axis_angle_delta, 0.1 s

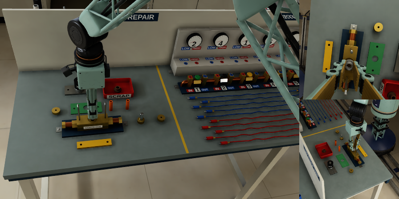R 703 535 94, -1 -1 -100, 100 0 -1, 20. Camera 5 567 876, 66 -23 -71, -21 -97 12

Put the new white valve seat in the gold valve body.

position: 0.1 -0.2 -0.4; rotation: 0.71 -0.69 -0.15 0.6; gripper: 0.0
